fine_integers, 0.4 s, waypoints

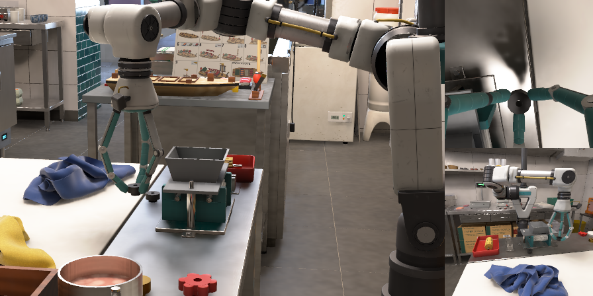R 529 148 928, 0 0 -100, 86 -50 0, 24, tips 0 -18 198, 16 9 199, -16 9 199. Base. Camera 83 1391 1309, 22 -95 -23, -97 -23 2
52863,14827,92805,-27199,-15660,-34,2363,0,-1811,19795,1600,937,19854,-1552,913,19854,0,0,0

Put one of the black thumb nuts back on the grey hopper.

48518,14659,101301,-20593,-23737,28,888,0,-488,19392,-246,-113,19158,260,-115,19131,10,0,0
